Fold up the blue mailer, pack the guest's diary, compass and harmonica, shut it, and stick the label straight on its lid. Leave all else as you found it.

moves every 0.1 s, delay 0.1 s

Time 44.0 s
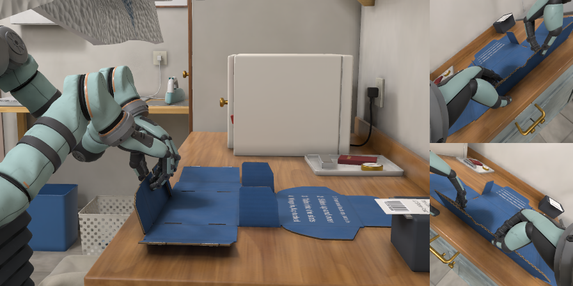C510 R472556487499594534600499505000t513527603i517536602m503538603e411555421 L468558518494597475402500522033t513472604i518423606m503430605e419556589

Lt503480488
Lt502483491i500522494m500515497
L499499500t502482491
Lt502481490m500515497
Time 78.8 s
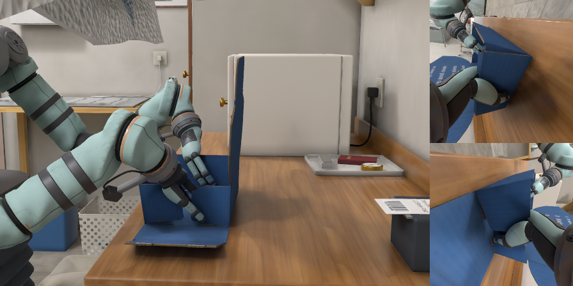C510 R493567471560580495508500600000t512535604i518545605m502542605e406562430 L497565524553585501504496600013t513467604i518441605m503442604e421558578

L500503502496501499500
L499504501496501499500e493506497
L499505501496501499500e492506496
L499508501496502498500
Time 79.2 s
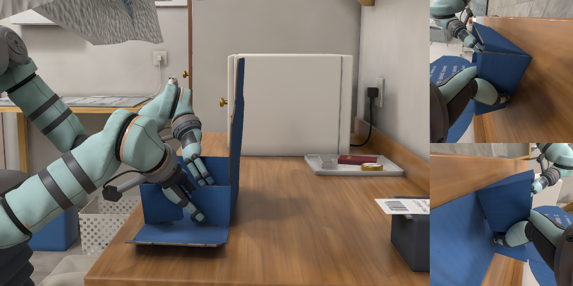C510 R493567471559580495509500600000t512534604i518544604m503542605e406562430 L497566524553585499504499600014t513468604i518442605m503442604e420559577

L499510501496502498500
hold
L500510502
hold
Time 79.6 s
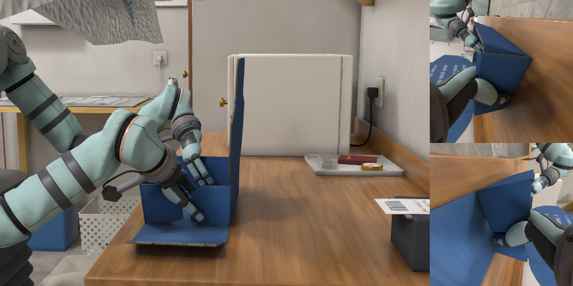C510 R493567471559580495509500600000t511534604i518544604m503542605e406562430 L497566524552585498503500600013t511468604i518443605m503443604e419560577

hold
L501506501497503498500
L501503500498504500500
L501500499498504500500
L502497498498504501500
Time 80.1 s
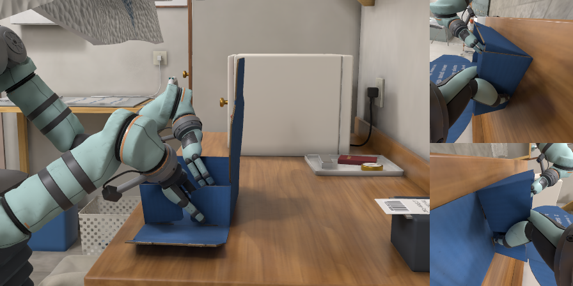C510 R493567471559581495509500600000t511534604i518544604m503542605e406562430 L497566524550586498504500600013t512468604i518443605m503443604e421559577

L501497498496503501500
L500497499495502501500
L499496499495502502500
L500496499495501502500
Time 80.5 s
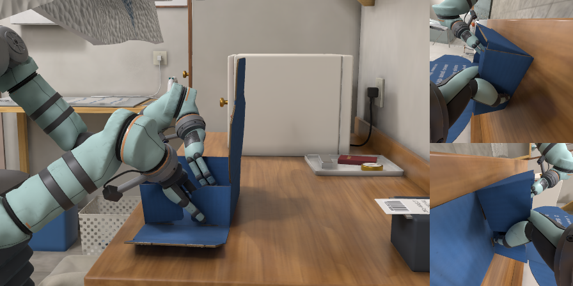C510 R493567471559580495509500600000t511534604i517544604m503542605e406562430 L497566524548588495506502600013t512468604i518443605m503443604e422558577

L500496499495501502500
L499497500494501502500
L499497500494501502500
Rt500529484i498478487m501489494 L499497500495501502500
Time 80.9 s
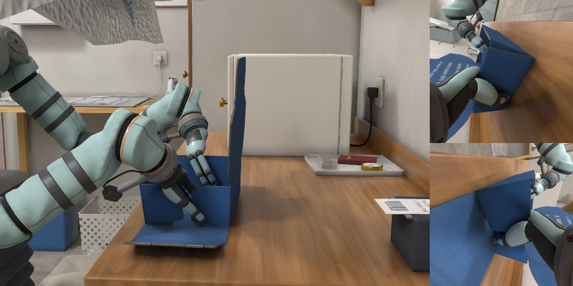C510 R493567471559580495509500600000t512534604i517544604m503542605e406562430 L497565524545589490506508599013t512468604i518443605m503442604e422558578

L499497500495502502500
L500497500495502502500
hold
hold
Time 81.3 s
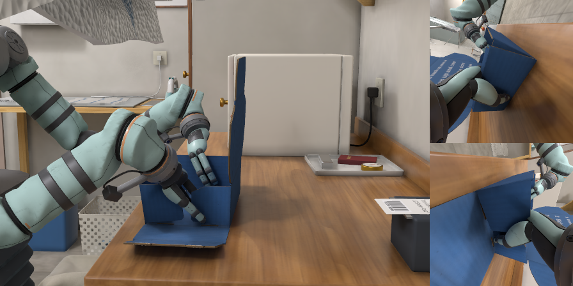C510 R493567471559580495509500600000t512534604i518544604m503542605e406562430 L498565524541590485507514599013t512468604i518444605m503442604e422557578

L498498500498501500500
hold
hold
Li499506500m500506501
Li500509501m500511500
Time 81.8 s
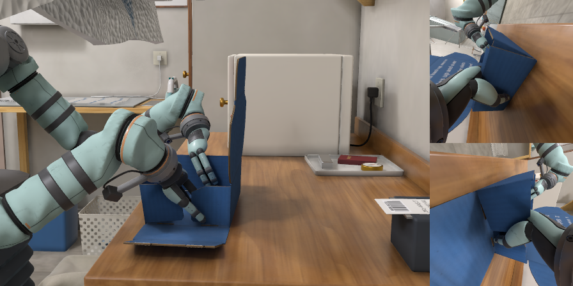C510 R493567471559580495509500600000t512534604i518544604m503542605e406562430 L498565524541590485506514599013t511468604i518444605m503442604e422557578

Li500510500
Lm501513497
hold
hold
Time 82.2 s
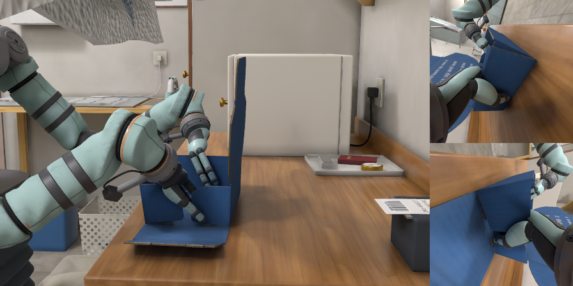C510 R493567471559580495509500600000t512534604i518544604m503542605e406562430 L497565524541590484507514599012t512468604i519443607m503443607e422557578

Li499510499
hold
hold
hold
hold
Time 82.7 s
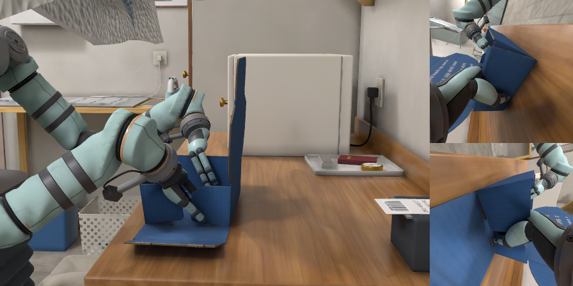C510 R493567471559580495509500600000t512534604i518544604m503542605e406562430 L497565524541590484507515599012t512468604i519444608m503443607e422557578

Lt502482492i500505499m500506498
Lt500499500i500499500m500501500
Lt500501500m500499500
Lt500500499i500499500m500499500
L500499500t500500499i500499499m500498499
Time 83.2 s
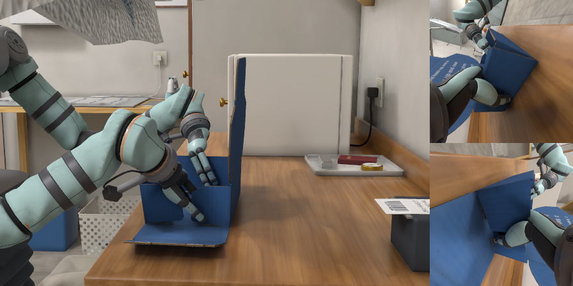C510 R493567471559580495509500600000t512534604i518544604m503542605e406562430 L497565524541590483507515599018t511472605i519442608m503441608e422557578

Lt500500499i499498499m500498499
Lt501507500i499492498m500494499
Lt501511500i498494497m500493498
Li498498496m500495497
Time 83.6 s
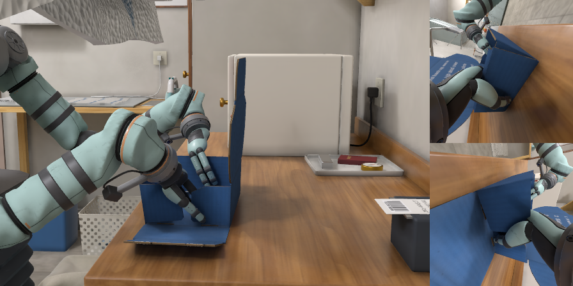C510 R493567471559580495509500600000t512534604i518544604m503542605e406562430 L497565524541589483507516598027t512475604i519436607m503436607e422557578

Lt501504500i499502497
L500500499502500501500i500504498m500501500
L501500498505500503500i500505499m500504501
L501501497508501504500i500506500m500505501
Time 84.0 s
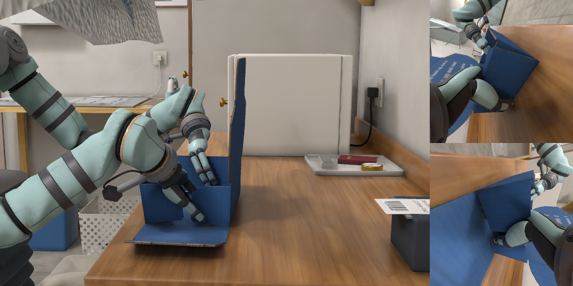C510 R493567471559580495509500600000t512534604i518544604m503542605e406562430 L497565524541590484507514599036t513482604i517435604m503433604e423557578

L501502496509501505500m500505500
L501502496509501505500i500505501
L502501497509501505500m500502500
L501500498507501503500i500503501
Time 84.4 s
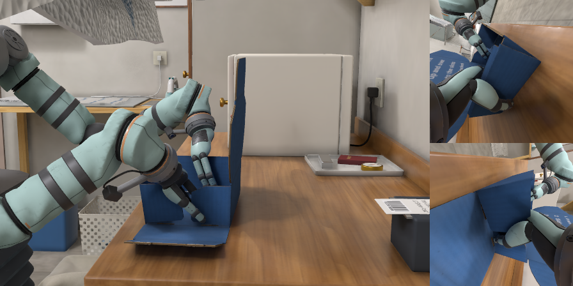C510 R493567471559580495509500600000t512534604i518544604m503542605e406562430 L498566522533594497508500600030t513482604i517440604m503439605e428552577

hold
Lt500496499m500502499
Lt501489498i500505499m500504499
Lt501488498i500506499
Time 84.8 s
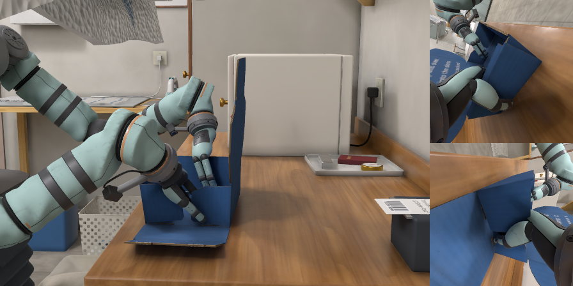C510 R493567471559580495509500600000t512534604i518544604m503542605e406562430 L498566522531595501509496600027t513480604i517441605m503441605e430550576

L500499499t500495499i500503499m500501500
Lt500497500m500501500
Lt499500500i500501500
Lt499500500i501500500m500500501
Rt501529484 Lt499501500
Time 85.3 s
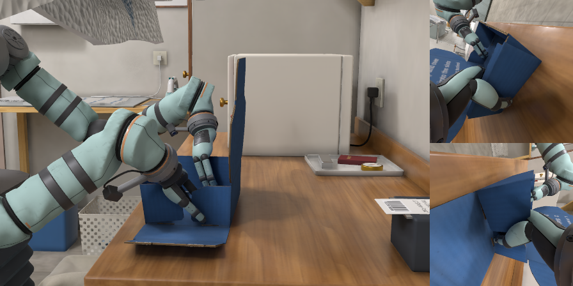C510 R493567471559580495509500600000t512534604i518544604m503542605e406562430 L498566522531595501509496600022t513477604i517443605m503443604e430550576

Li500499500m500499500
Lt500498500i500502500m500500499
Lt501486496i499510498m500504498
L499498500501500499500t503473490i499518494m500509497
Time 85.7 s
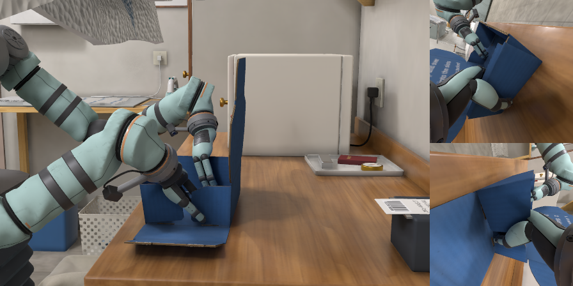C510 R493567471559580495509500600000t512534604i518544604m503542605e406562430 L498566522532595500509497600025t513479604i518442605m503442605e430550576

L499497500501500498500t504466484i499522491m500511496
L499496498500500498500i500517492
L499496497500500498500t504473486i500516493m501507498e499502496
L498496497501500498500m501507498
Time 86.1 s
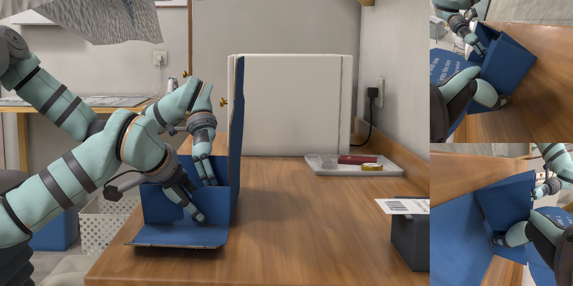C510 R493567471559580495509500600000t512533604i518544604m503541605e406562430 L498566523534594501509496600004t513468602i518452602m503451602e430551577

L498496497501500498500t503473486
L499495498500500498500
L499495498500500498500
L499496498500501497500i496516492
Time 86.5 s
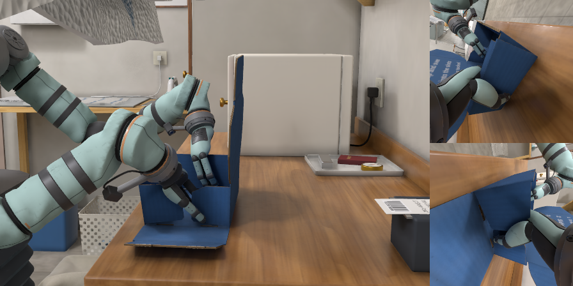C510 R493567471560580495509500600000t512533604i518544604m503541605e406562430 L498565523536593502508494599004t514468602i520453603m504452603e429551576

L499496499m500507497
L499496499500500498500
L499496499501500498500
L498496499501500498500
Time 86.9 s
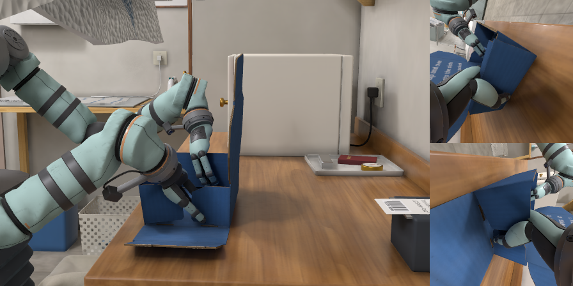C510 R493567471560580495509500600000t512533604i518544604m503541605e406562430 L498564523539592503508494599004t515468602i522453603m504452603e429552577

hold
Rt501530483i498479488
Lt503473485m500508495
hold
L499499500499501499500
L499501500498501498500
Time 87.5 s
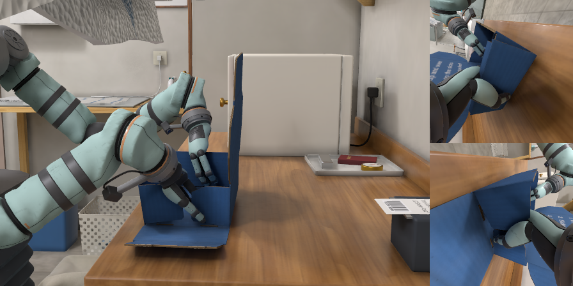C510 R493567471560580495509500600000t512534604i518544604m503541605e406562430 L498564523541591504508493599004t515468602i522453603m504452603e429552577

L499504500496500497500
L499506500495500496500
L498507500495501494500t502473486i495517491
L498507499495501491500
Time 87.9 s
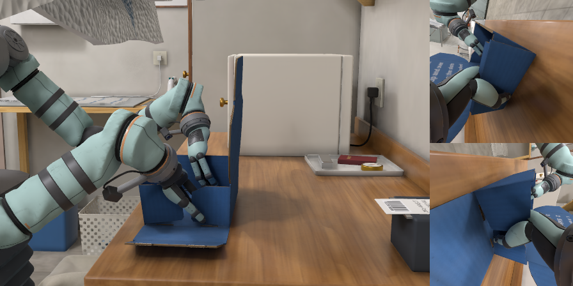C510 R493567471560580495509500600000t512534604i518544605m503542605e406562430 L498566523544590499508497600004t516469602i522453603m504452603e426555577

L498508500495500490500
L499509501496500492500t502470483i500514493m500504498
hold
hold
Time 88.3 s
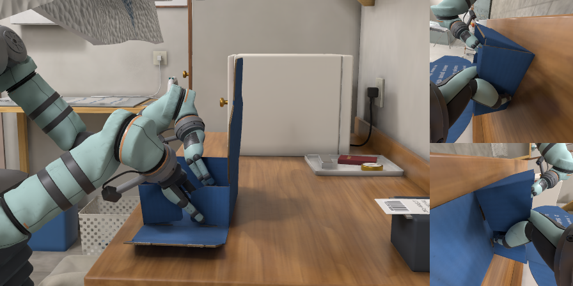C510 R493567471560580495509500600000t512534604i518544605m503542605e406562430 L498566522551586495507502600004t515471603i516455602m504454602e421558577

Lt501476489i500510495m500503499
Lt500491497i500504498m500501499
Lt500501500i500499500m500499500
Lt500501500i500499500
Lt500501500i500498500m500498500
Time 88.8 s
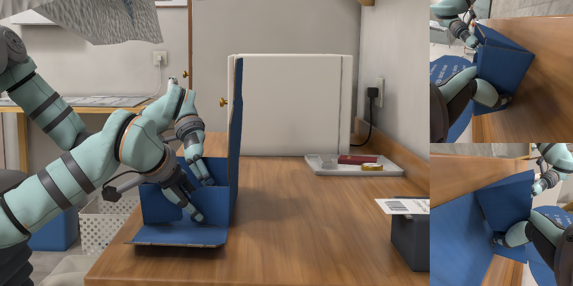C510 R493567471560580495509500600000t512534604i518544605m503542605e406562430 L497566522550586495507502600007t515473604i516454603m504453602e422558577

Lt500500499i500498500m500498500
Lt500505500i500494501m500493501
Lt499507500i501489502m500489502
Li501487502m499489503
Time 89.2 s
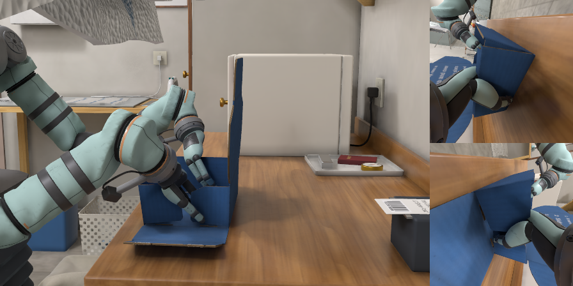C510 R493567471560580495509500600000t512534604i518544605m503542605e406562430 L497566522551586494507502600015t515476604i516450603m505449602e421558577

Rt500529484i498478487 Lt499503501i502489501m499495502
Lt499500501i502492501m499500501
Lt499499500i501498500
L500508503i500504500
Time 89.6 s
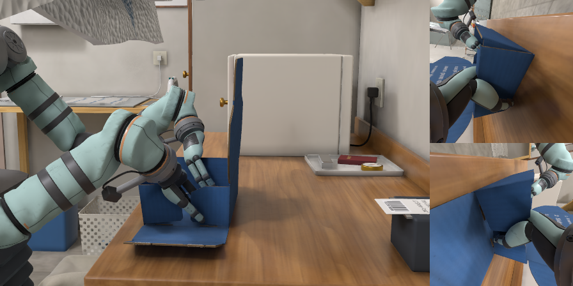C510 R493567471560580495509500600000t512534604i518544605m503542605e406562430 L497567522551586494507503600032t514482605i518435605m504440605e421558577

L500509502498501495500i499506500
L499510501498501494500
L498511500498500494500
L498511500498500494500
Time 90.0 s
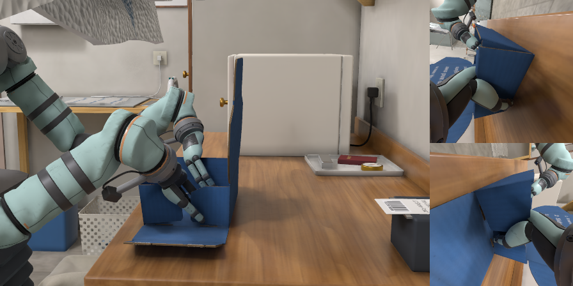C510 R493567471559580495509500600000t512534604i518544605m503542605e406562430 L497567521553585493508503600028t513481604i518439606m503441605e420559577

L498511501497500494500
L498512500497500493500m500499500
L497513499498500492500
L497514499498500492500
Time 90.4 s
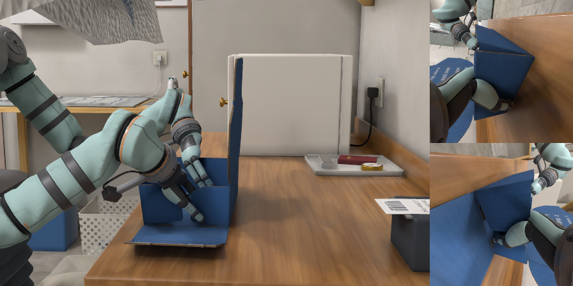C510 R493567471559580495509500600000t512534604i518544605m503542605e406562430 L497567520554583492507505600029t513482604i517440606m503441605e419560576

R500499501500500500500 L501499501500500500500
hold
R500500500 Lt500498501
hold
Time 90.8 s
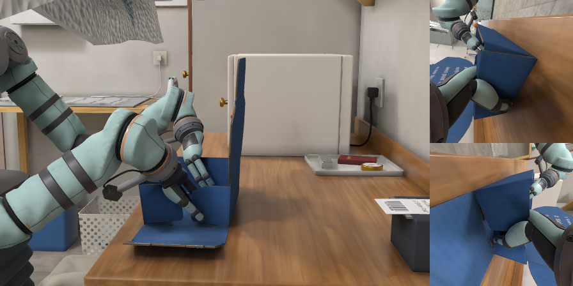C510 R493567471559581495509500600000t512534604i518544605m503542605e406562430 L497567520552585492507505600030t512482604i517440606m503440605e420559577

hold
Li501501499
Lt501501499i501499499m500498500
R499501498 Li500498499
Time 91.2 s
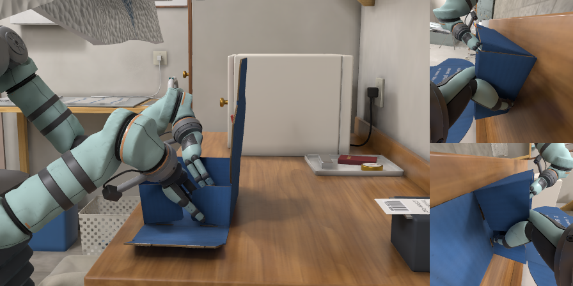C510 R493567471560580495509500600000t512534604i518544605m503542605e406562430 L497566520553584492507506600030t512482605i517440606m503440605e419560577

R499501497 L499501501500500500500i500498500
R500503497 L499501502501501504500
R500504498 L499500502502501507500
R500505499 L500500502503501509500
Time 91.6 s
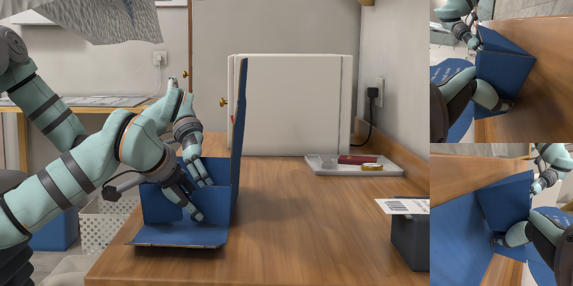C510 R493567470560580495509500600000t512534604i518544605m503542605e406562430 L497566521551586492507505600033t513483604i518437605m503438605e421559577

R500505499 L501499502503500510500
R500505499 L502500502503500511500t500501500i500501500
L502500501502500509500
L501499501501500505500i500502500
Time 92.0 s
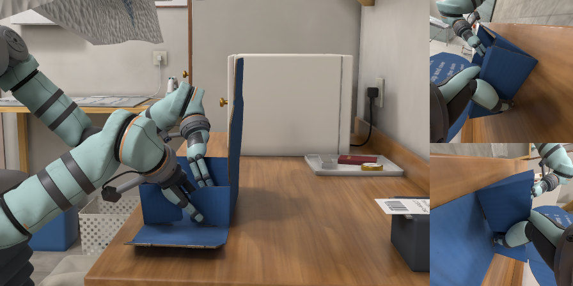C510 R493567470559581495509500600000t512534604i518544605m503542605e406562429 L497567522537593495507502600033t513483604i518437605m503438605e426554578

hold
Rt500529485m501488493
Li499501500
hold
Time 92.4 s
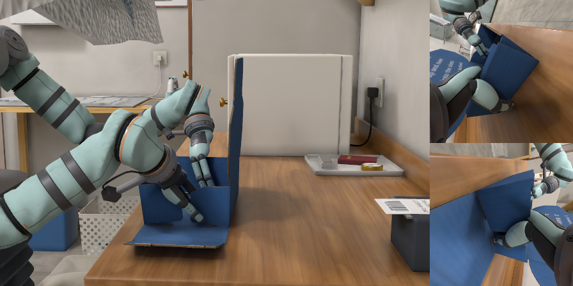C510 R493567470559581495509500600000t512534604i517544605m503542605e406562429 L497567522533594496507502600034t513484604i518438605m503438605e428552578

Rm500489494
hold
L500500500i500502500
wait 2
L500498501t500499500m500501500
L500497502t500496500i501500500m500505500
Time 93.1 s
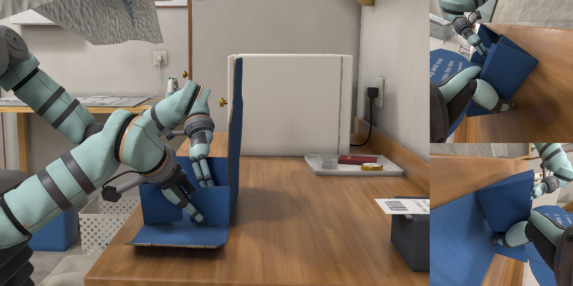C510 R493567470559581495509500600000t512534604i517544605m504542605e406562430 L497567522533594496507502600033t513484604i517438605m503438605e428552578

L500497502500500499500
L499496502501500498500t500496500m500501500
L499496503t500496500m500499499
L500497502500500499500
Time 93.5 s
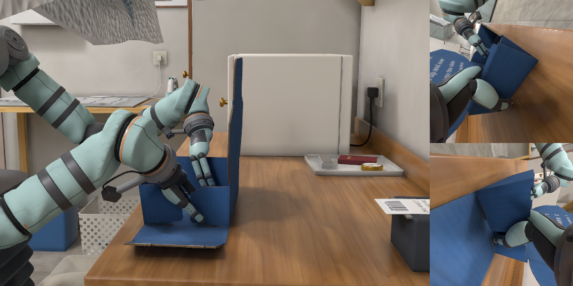C510 R493567470559581495509500600000t512534604i517544605m504542605e406562430 L497566523534594496507501600029t513480604i518438605m503440606e428552578

L500497501500500498500t499497500
L499497500t499497500
L499496500500500499500t500497500
L500496500500500498500t500497500
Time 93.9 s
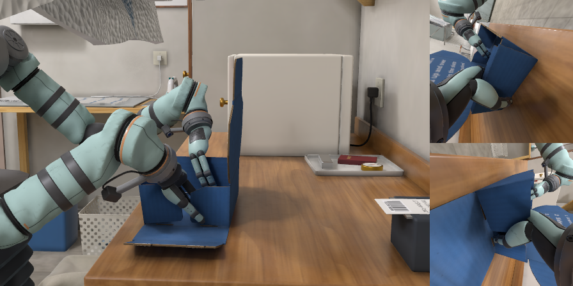C510 R493567470559581495509500600000t512534604i517544605m504542605e406562430 L497565524536593497507501600026t513476604i518437605m503438605e427553579

Rt501529484 L500497500500500498500t500497500
Lt500497500i499501500
L499499500500500499500t500497500
L499499500500500498500t500497500
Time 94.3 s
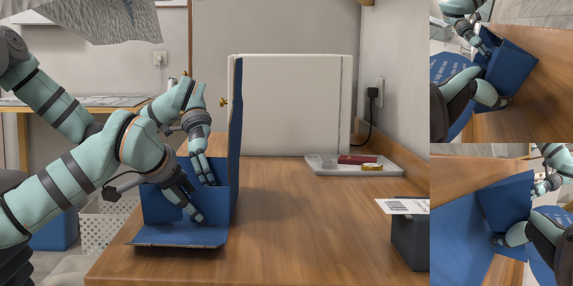C510 R493567470559581495509500600000t512534604i517544605m504542605e406562430 L497564524538592497507501600023t513473604i518437605m503438605e427553579

Lt500497500i500501500e498502496
Lt500497500
Lt500497500
Lt500495498i500506499m500502499
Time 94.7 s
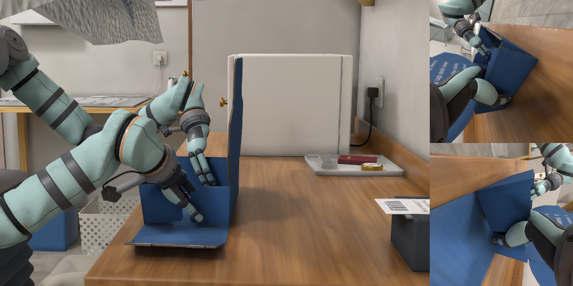C510 R493567470559581495509500600000t512534604i517544605m504542605e406562430 L497564524540592496508501600020t513470604i518437606m503438605e426554579

Lt502482492i500515496m500507498
L500501500t504470483i499523492m501512496
L500503499t505469481i499521492m501511497
L499503497t505471482i499516494m500508498
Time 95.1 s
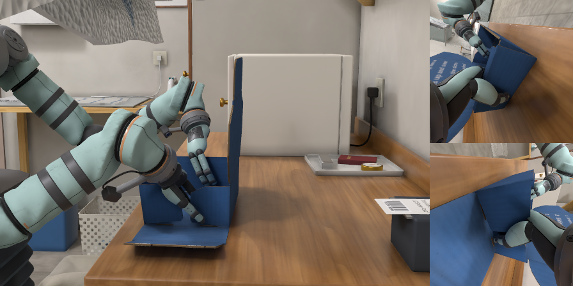C510 R493567471559581495509500600000t512534604i517544604m504542605e406562430 L497564524540592497507500600010t513466603i518444604m503442604e426554579

L499503496i500516494
L499502495
L499502494
hold
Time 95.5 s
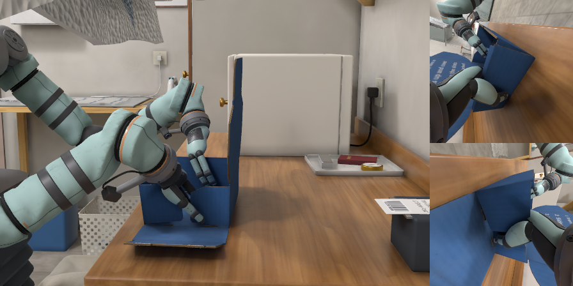C510 R493567471559581495509500600000t512534604i517544604m504542605e406562430 L497565524540592496507501600004t512463602i517448603m503446603e426554579

L499501494
L499500494
hold
L499499495
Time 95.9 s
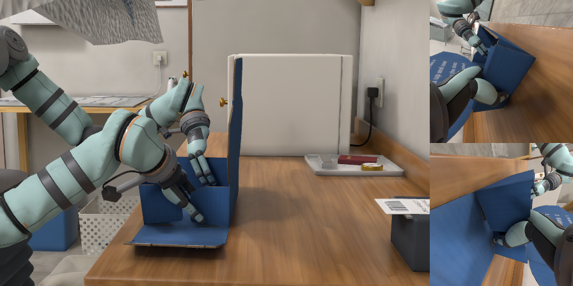C510 R493567471559581495509500600000t512534604i517544604m504542605e406562430 L497565524540592497507501600004t512464602i518448603m503447603e426554578

hold
L500498495
hold
L499497496
hold
